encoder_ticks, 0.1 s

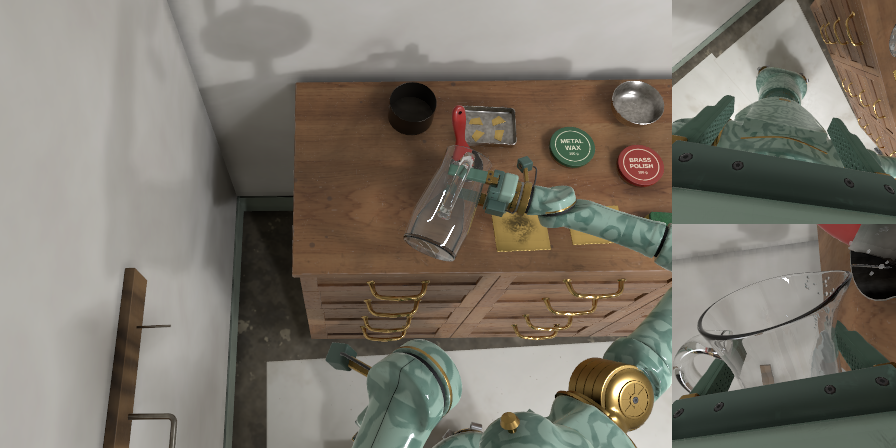R joints 131 98 -129 114 22 13 -45, 565 -404 157, 89 45 -7, -2 -13 -99, 102. L joints 169 13 -94 73 -94 152 -172, 346 48 467, 0 0 -100, 0 -100 0, 110. Torso joints 199. Camera 344 159 1302, 26 -27 -93, -71 -70 0
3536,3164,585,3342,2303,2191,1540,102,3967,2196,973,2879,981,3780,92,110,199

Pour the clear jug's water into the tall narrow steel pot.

3538,3167,584,3342,2315,2199,1548,91,3967,2197,975,2881,982,3779,94,110,199
